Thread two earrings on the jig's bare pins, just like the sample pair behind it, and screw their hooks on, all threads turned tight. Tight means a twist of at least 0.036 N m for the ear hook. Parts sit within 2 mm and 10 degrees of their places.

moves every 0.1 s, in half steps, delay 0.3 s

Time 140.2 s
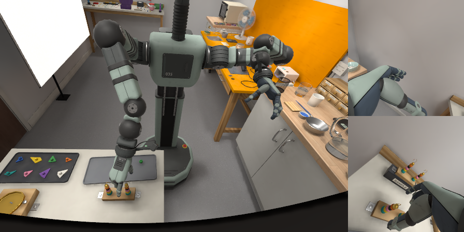C543 R473638314500600500471500404050t512497605i512581605m505537562r492534555e459541382 L586580357443552437423492563080t513510603i518411604m503411605r489410602e640565443

R495500476502466498500
R499500487500480500500
hold
hold
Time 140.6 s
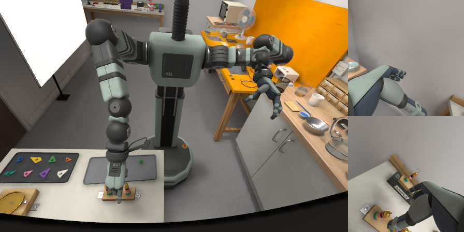C543 R472636308500600503499503400050t512497605i512581605m505537562r492534555e453541383 L586580357443552437423492563080t513510603i518411604m503411605r489410602e640565443

hold
hold
hold
hold
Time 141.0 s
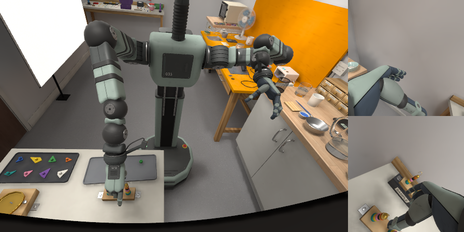C543 R472636307499600503505503400050t512497605i512581605m505537562r492534555e452542382 L586580357443552437423492563080t513510603i518411604m503411605r489410602e640565443

hold
R499508504
R499516504
R501518504
R505514503
R513508499500500498500
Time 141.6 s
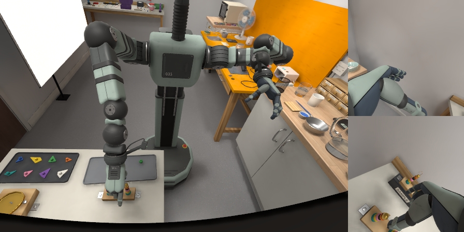C543 R472637307499600503504503400050t512497605i512581605m505537562r492534555e452542382 L586580357443552437423492563080t513510603i518411604m503411605r489410602e640565443

R516500493
R515498487
R508500483
R498500481t501501500
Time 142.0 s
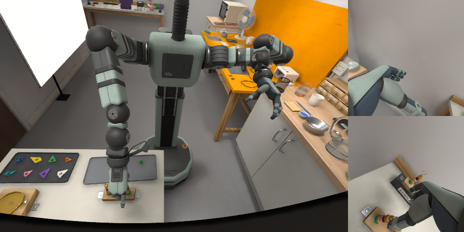C543 R474640306500600503504503400050t512497605i512581605m505537562r492534555e453545381 L586580357443552437423492563080t513510603i518411604m503411605r489410602e640565443

R488498481
R480498486
R475498495t500502500
R474500505
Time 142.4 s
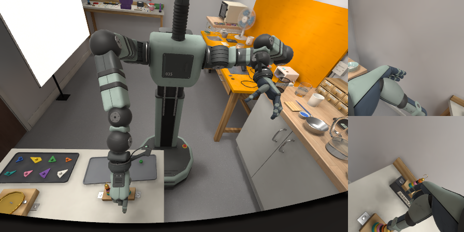C543 R476640302500600503504503400051t513496604i512581605m505537562r492534555e455547379 L586580357443552437423492563080t513510603i518411604m503411605r489410602e640565443

R479498512t498501500
R486498520500500500500
R493498525
R501500525
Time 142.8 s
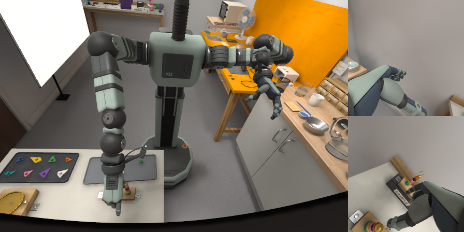C543 R471640301500600503504503400048t514498605i512581605m505537562r492534555e453548379 L586580357443552437423492563080t513510603i518411604m503411605r489410602e640565443

R510500520t499498500e496496501
R518500514
R521500508t500498500
R521500498
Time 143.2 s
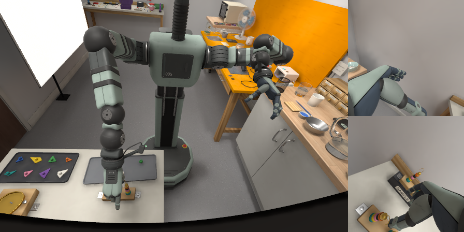C543 R470640306500600503504503400048t512499605i512581605m505537562r492534555e451545381 L586580357443552437423492563080t513510603i518411604m503411605r489410602e640565443

R518498490
R510498484t502500500
R502498480
R492500480
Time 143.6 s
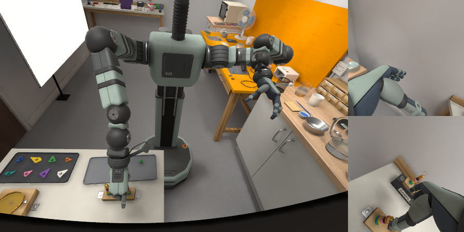C543 R475640306500600503504503400051t511496604i512581605m505537562r492534555e453545380 L586580357443552437423492563080t513510603i518411604m503411605r489410602e640565443

R483500484t501502500
R477498491t500503500
R475498501
R477500512
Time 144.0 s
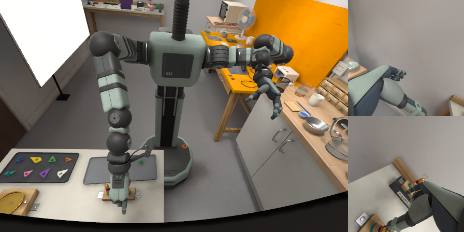C543 R475640302500600504504504400051t513495604i512581605m505537562r492534555e455548379 L586581357443552437423492563080t513510603i518411604m503411605r489410602e640565443

R480498518
R487498522t498500500
R497498524t498499500
R508500522t498498500
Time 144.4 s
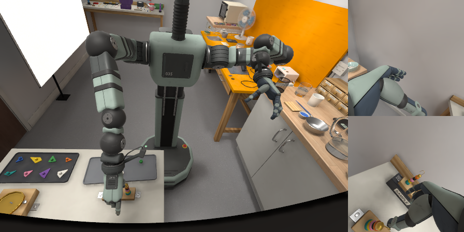C543 R471640302500600503504503400048t514498604i512581605m505537562r492534555e452548379 L586580357443552437423492563080t513510603i518411604m503411605r489410602e640565443

R515498517
R520500510t500498500
R522500502
R518500491
